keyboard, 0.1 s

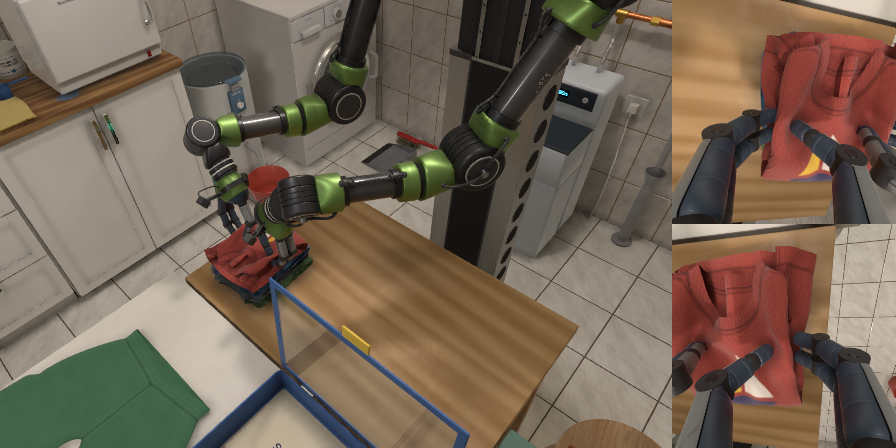R -271 813 824, 2 99 -16, -75 12 65, 21, tips 0 -20 145, 12 18 147, -12 18 147. L -184 814 741, -13 99 3, -74 -12 66, 13, tips 0 15 145, 12 -14 146, -12 -15 146. Base. Camera 909, -4 70 71, 100 5 0

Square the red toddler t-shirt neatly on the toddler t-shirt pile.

R> a2 w1 i1 j1 z7 thumb 0 -1 0 index 0 2 0 middle 0 2 0 L> d1 s1 k1 l1 z11 thumb 0 2 0 index 0 -2 0 middle 0 -1 0
